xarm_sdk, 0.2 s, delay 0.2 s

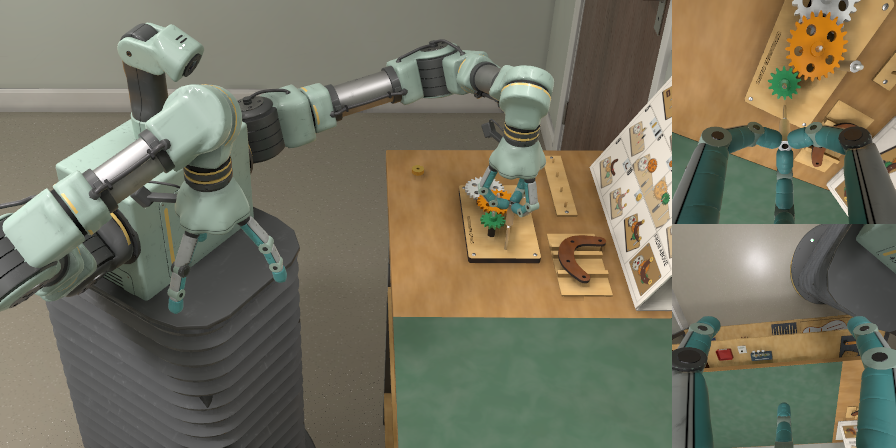R 333 -189 311, 0 0 -100, 0 100 0, 142, tips 0 -82 147, 71 41 147, -71 41 147. L 477 402 107, 0 0 -100, -6 100 0, 9, tips 0 13 132, 10 -5 132, -11 -5 132. Base. Camera 1038 -872 1163, -47 63 -63, 81 59 -1
right.set_servo_cartesian([332.9, -189.1, 311.3, 180.0, -0.1, 180.0])
right.set_gripper_position(850)
right.move_thumb(0.0, -81.8, 146.7)
right.move_index(70.7, 40.8, 146.7)
right.move_middle(-70.7, 40.8, 146.7)
left.set_servo_cartesian([476.5, 401.9, 107.0, -179.9, 0.0, -176.7])
left.set_gripper_position(52)
left.move_thumb(0.0, 13.0, 131.7)
left.move_index(10.4, -5.3, 132.0)
left.move_middle(-11.0, -5.3, 131.7)
base.move(0.0, 0.0, 0.0)

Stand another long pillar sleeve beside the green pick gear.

right.set_servo_cartesian([332.9, -189.1, 311.3, 179.9, -0.1, 180.0])
left.set_servo_cartesian([477.3, 403.1, 98.3, -179.9, 0.0, -176.7])
left.set_gripper_position(0)
left.move_thumb(0.0, 8.2, 129.3)
left.move_index(4.0, -0.9, 127.8)
left.move_middle(-4.7, -0.9, 127.0)
base.move(0.2, 0.0, 0.0)
